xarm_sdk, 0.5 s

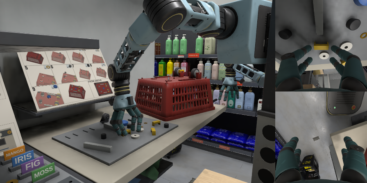R 334 -301 47, 0 0 -100, 0 100 0, 112, tips 19 -66 131, 19 66 131, -19 66 131, -19 -66 131. L 192 508 34, -25 -5 -97, 19 -98 0, 48, tips 18 32 131, 19 -32 131, -19 -32 131, -19 32 131. Base. Camera -444 859 303, 84 -52 -17, -52 -85 0
right.set_servo_cartesian([333.7, -300.8, 46.7, -180.0, -0.1, 180.0])
right.set_gripper_position(850)
right.move_thumb(18.6, -65.8, 131.2)
right.move_index(18.6, 65.7, 131.2)
right.move_middle(-18.6, 65.7, 131.2)
right.move_ring(-18.6, -65.7, 131.2)
left.set_servo_cartesian([192.1, 508.2, 34.4, 179.8, 14.5, 10.6])
left.set_gripper_position(367)
left.move_thumb(18.3, 32.5, 130.8)
left.move_index(18.6, -32.0, 130.7)
left.move_middle(-18.6, -32.0, 130.7)
left.move_ring(-18.6, 31.9, 130.7)
base.move(0.0, 0.0, 0.0)

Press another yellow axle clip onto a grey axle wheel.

right.set_servo_cartesian([333.5, -301.0, 46.7, -180.0, -0.1, 180.0])
left.set_servo_cartesian([191.8, 508.0, 33.7, 179.7, 14.3, 10.3])
left.set_gripper_position(187)
left.move_thumb(18.3, 20.5, 130.8)
left.move_index(18.6, -20.0, 130.6)
left.move_middle(-18.6, -20.0, 130.8)
left.move_ring(-18.6, 19.9, 130.7)
base.move(0.0, 0.3, 0.0)
